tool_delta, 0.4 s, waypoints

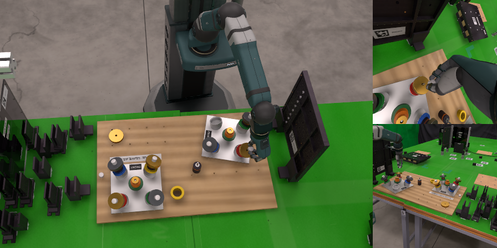R 314 1305 615, -24 91 33, 43 41 -81, 10, tips 16 33 124, 21 57 125, 4 58 125. Base. Camera 1448, 5 88 48, 100 -6 0

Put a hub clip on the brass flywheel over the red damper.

R506503516501500499490t499506498i500497499m501497499 B500500500
